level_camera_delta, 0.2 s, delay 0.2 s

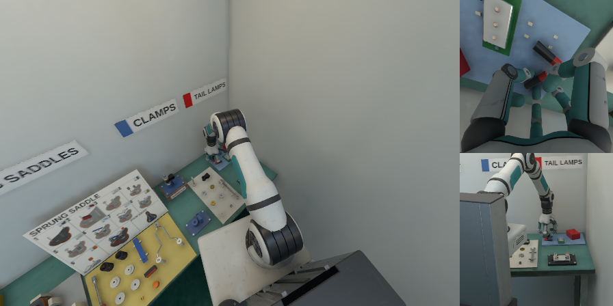R -115 861 684, 0 100 0, -97 0 -23, 27, tips 0 -20 146, 26 -9 108, 13 18 147, -13 18 147, -26 -9 109. Base. Camera 1737, 0 76 65, 100 0 0

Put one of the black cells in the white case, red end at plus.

R500500500500500500492t500505500i501500500m499498500r502497500l500500500 B500500500
